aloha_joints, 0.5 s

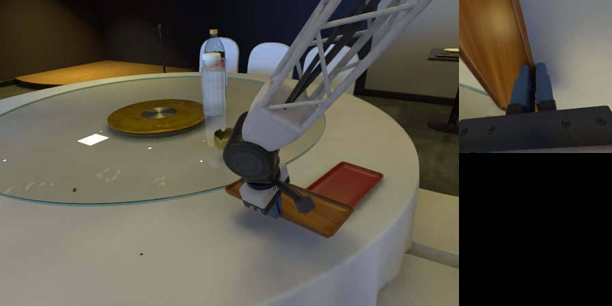R joints -28 3 36 104 -35 38 18, 665 273 88, 23 -28 -93, -57 74 -36, 6. Camera 143 469 490, 88 -18 -44, -21 -98 -3
[-0.496, 0.050, 0.634, 1.810, -0.611, 0.671, 0.322, 0.07]

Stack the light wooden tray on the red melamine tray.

[-0.365, -0.014, 0.611, 1.913, -0.689, 0.469, -0.077, 0.00]
